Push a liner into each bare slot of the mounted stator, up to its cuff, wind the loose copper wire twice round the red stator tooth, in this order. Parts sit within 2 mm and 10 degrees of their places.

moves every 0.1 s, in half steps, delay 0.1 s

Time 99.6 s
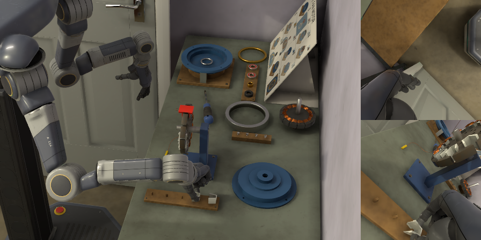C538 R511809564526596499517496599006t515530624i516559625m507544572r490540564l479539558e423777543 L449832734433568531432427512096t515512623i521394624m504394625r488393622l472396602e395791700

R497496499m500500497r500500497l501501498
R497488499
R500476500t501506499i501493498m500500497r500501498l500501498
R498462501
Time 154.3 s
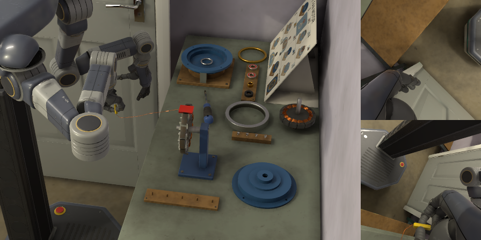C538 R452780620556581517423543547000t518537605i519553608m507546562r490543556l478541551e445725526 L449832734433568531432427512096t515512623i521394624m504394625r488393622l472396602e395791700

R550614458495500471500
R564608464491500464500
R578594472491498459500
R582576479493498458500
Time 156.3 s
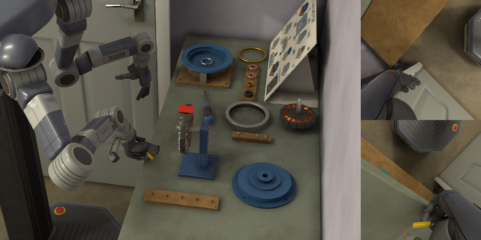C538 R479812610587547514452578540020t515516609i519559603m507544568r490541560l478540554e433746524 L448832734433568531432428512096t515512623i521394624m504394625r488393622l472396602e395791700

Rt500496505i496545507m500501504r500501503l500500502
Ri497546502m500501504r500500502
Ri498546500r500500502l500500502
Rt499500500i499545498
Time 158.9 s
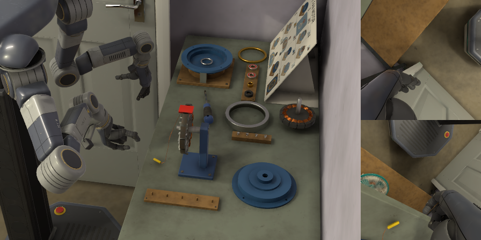C538 R462799608588547512453578541040t515509616i515585617m507544574r490540566l478539560e427744519 L448832734433568531432427512096t515512623i521394624m504394625r488393622l472396602e395791700

hold
hold
hold
hold
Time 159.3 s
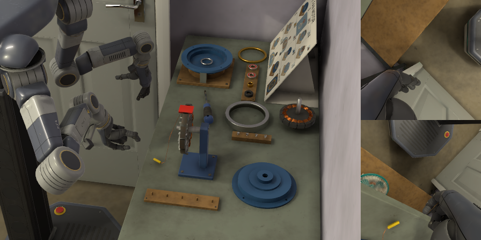C538 R462799608588547512453578541040t515509616i515585617m507544574r490540566l478539560e426745519 L448832734433568531432427512096t515512623i521394624m504394625r488393622l472396602e395791700

hold
hold
hold
hold
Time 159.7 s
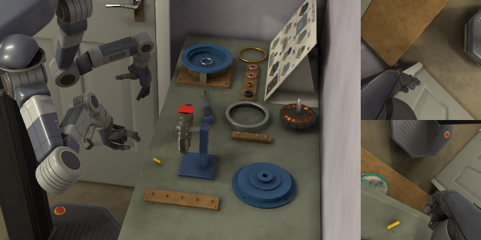C538 R462799608588546512453578541040t515509616i515585617m507544574r490540566l478539560e426745519 L448832734433568531432427512096t515512623i521394624m504394625r488393622l472396602e395791700

hold
hold
hold
hold
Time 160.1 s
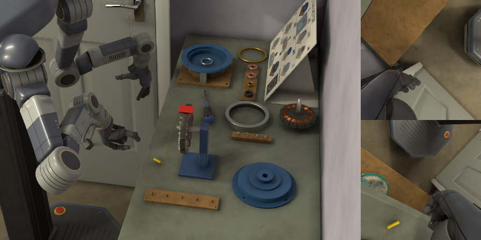C538 R462799608588546512453578541040t515509616i515585617m507544574r490540566l478539560e426745519 L448832734433568531432427512096t515512623i521394624m504394625r488393622l472396602e395791700

done
